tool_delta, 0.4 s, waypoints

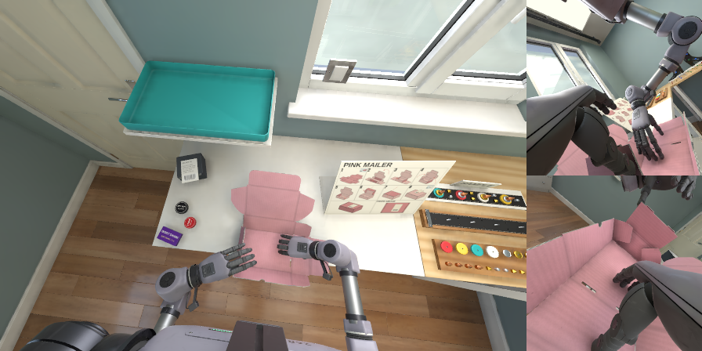R 131 849 -19, -2 100 3, -99 -2 11, 96, tips 16 -10 122, 26 105 124, 5 107 125, -16 106 122, -40 102 103. L -69 689 -53, 70 67 24, -64 74 -22, 90, tips 14 6 124, 25 -99 125, 5 -99 125, -15 -99 122, -38 -95 107. Base. Head 7 69. Camera 1644, 0 93 36, 100 0 0

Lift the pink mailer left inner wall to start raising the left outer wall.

R504499510502501499500t499502500i500500500m500497502r500500500l500501500 L492514485500500500498t501498500i500500500m500500500r500500500l500498499 B500500500
